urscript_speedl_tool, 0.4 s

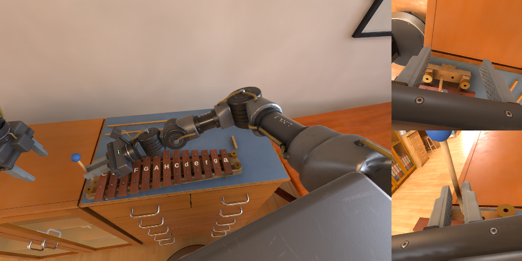R -325 478 243, -89 18 -41, -42 2 91, 15. L -450 425 238, 0 100 0, -13 0 99, 70. Base. Camera 1522, 0 76 65, 100 0 0

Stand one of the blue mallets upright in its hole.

speedl(in_tool([0.000, 0.000, 0.003, 0.00, 0.00, 0.00]), a=5) # right
rq_move(254) # right
speedl(in_tool([0.000, 0.000, 0.000, 0.00, 0.00, 0.00]), a=5) # left
rq_move(93) # left
set_base([0.000, 0.000, 0.000])
